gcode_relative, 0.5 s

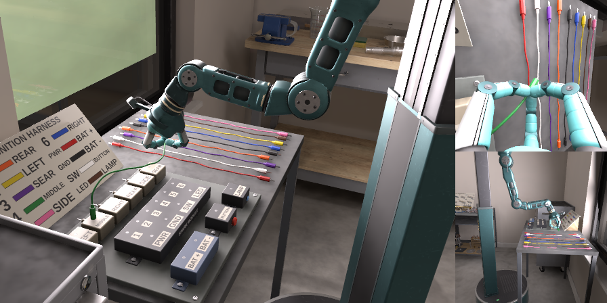R 472 -203 855, 5 -54 -84, -81 -51 27, 1, tips 0 -10 137, 5 3 136, -9 5 136. Base. Camera 434 888 1397, -11 -88 -46, -99 9 6

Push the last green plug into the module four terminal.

G91 G1 X0.0 Y0.0 Z0.0 A0.0 B0.0 C0.0 S0.0
